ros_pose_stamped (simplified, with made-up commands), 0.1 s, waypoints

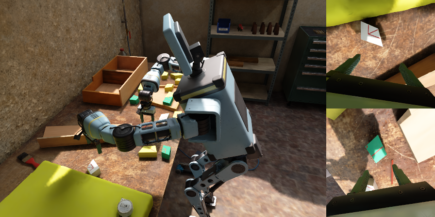R 441 -78 89, 1 -1 -100, 100 -4 1, 65. L 650 261 131, 0 1 -100, 87 -50 0, 110. Base. Camera 5 1037 1007, 23 -79 -56, -97 -25 -3
right_pose: {position: {x: 0.4408, y: -0.0777, z: 0.0894}, orientation: {x: 0.722, y: 0.692, z: -0.002, w: 0.006}}
right_gripper: {position: 0.0649}
left_pose: {position: {x: 0.6505, y: 0.2610, z: 0.1306}, orientation: {x: -0.866, y: -0.499, z: -0.003, w: 0.002}}
left_gripper: {position: 0.1100}
base: {forward: 0.0000, left: 0.0000, turn_left: 0.000}

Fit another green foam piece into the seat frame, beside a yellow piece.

right_pose: {position: {x: 0.4402, y: -0.0283, z: 0.0814}, orientation: {x: 0.625, y: 0.780, z: -0.003, w: 0.002}}
left_pose: {position: {x: 0.6500, y: 0.2621, z: 0.1307}, orientation: {x: -0.868, y: -0.497, z: 0.001, w: -0.001}}
base: {forward: -0.0001, left: 0.0001, turn_left: 0.000}
